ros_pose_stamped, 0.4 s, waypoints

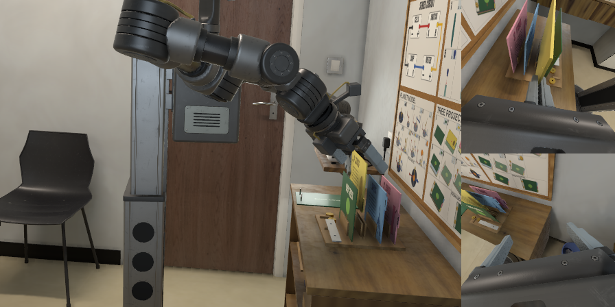R 343 -523 316, 71 25 -66, 38 -92 7, 110. L 543 91 146, -11 -81 -57, -99 13 0, 3. Base. Camera -36 -1546 544, 11 97 -21, 99 -10 5
right_pose: {position: {x: 0.3427, y: -0.5234, z: 0.3157}, orientation: {x: -0.892, y: -0.192, z: -0.406, w: 0.051}}
right_gripper: {position: 0.1100}
left_pose: {position: {x: 0.5432, y: 0.0911, z: 0.1457}, orientation: {x: 0.584, y: -0.668, z: 0.304, w: 0.347}}
left_gripper: {position: 0.0035}
base: {forward: 0.0000, left: 0.0000, turn_left: 0.000}

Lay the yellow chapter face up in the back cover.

right_pose: {position: {x: 0.3427, y: -0.5241, z: 0.3154}, orientation: {x: -0.892, y: -0.191, z: -0.406, w: 0.051}}
left_pose: {position: {x: 0.5498, y: 0.2442, z: 0.1432}, orientation: {x: 0.619, y: -0.603, z: 0.313, w: 0.396}}
left_gripper: {position: 0.0001}
